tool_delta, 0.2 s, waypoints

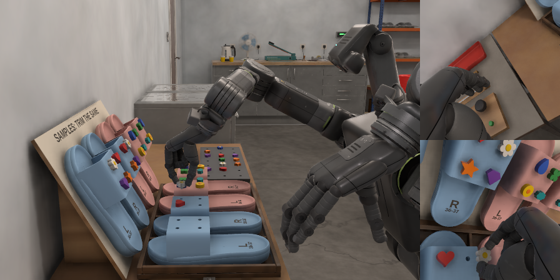R -65 318 911, 0 100 0, -88 0 48, 8, tips 15 31 124, 15 63 125, 6 44 67, -10 42 59, -21 41 53. L 162 248 492, 0 100 0, 100 0 2, 96, tips 15 12 123, 21 -106 124, 4 -106 125, -13 -107 122, -28 -104 102. Base. Camera 432, 0 24 97, 100 0 0

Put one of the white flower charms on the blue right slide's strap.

R511497502500501500492t501507498i501494499m500500499r499500499l500500500 L501500499500500500500 B500500500
